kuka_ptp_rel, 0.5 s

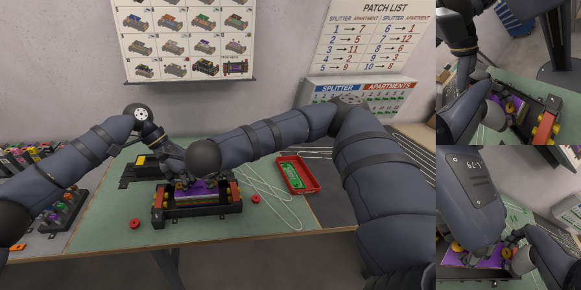R joints 97 35 -98 126 62 -105 124, 460 -138 98, 0 0 -100, 81 -58 0, 24, tips 16 28 124, 24 67 125, 7 68 125, -9 41 58, -22 41 52. L joints 79 11 -72 72 110 -92 -74, 487 -40 97, 0 0 -100, 71 70 0, 24, tips 16 -27 124, 24 -67 126, 5 -65 125, -9 -41 58, -21 -41 52. Torso joints 646. Base. Head -20 39. Camera 131 -30 519, 73 -27 -63, -35 -94 0

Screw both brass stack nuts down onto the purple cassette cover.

R: PTP_REL {A1 1.31, A2 10.17, A3 -1.75, A4 5.80, A5 -7.24, A6 17.72, A7 -26.14}
R: GRIP(27.7)
R: SET_thumb({thumb_x 0.0, thumb_y -1.3, thumb_z 0.0})
R: SET_index({index_x 0.1, index_y 0.9, index_z 0.0})
R: SET_middle({middle_x 0.0, middle_y 0.9, middle_z -0.1})
R: SET_ring({ring_x -0.8, ring_y 0.7, ring_z 4.9})
R: SET_little({little_x 0.3, little_y -1.1, little_z 3.5})
L: PTP_REL {A1 -0.94, A2 8.92, A3 -1.20, A4 14.99, A5 -7.29, A6 17.38, A7 28.71}
L: GRIP(30.2)
L: SET_middle({middle_x 1.1, middle_y -2.8, middle_z -0.5})
L: SET_ring({ring_x -0.9, ring_y 0.3, ring_z 3.4})
L: SET_little({little_x -0.3, little_y 1.4, little_z 6.1})
